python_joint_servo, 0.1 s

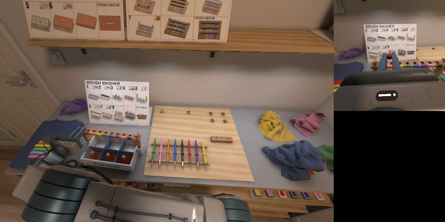R joints -90 61 -20 76 -72 69 127, 402 579 243, 98 -13 -18, -12 -99 9, 12. Torso joints 610. Base. Camera 4 154 802, 69 3 -72, 5 -100 0
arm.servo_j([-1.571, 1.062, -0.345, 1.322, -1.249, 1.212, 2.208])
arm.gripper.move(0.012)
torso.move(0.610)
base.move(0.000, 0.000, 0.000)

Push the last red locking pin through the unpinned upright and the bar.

arm.servo_j([-1.599, 1.239, -0.378, 1.095, -1.270, 1.306, 2.249])
arm.gripper.move(0.000)
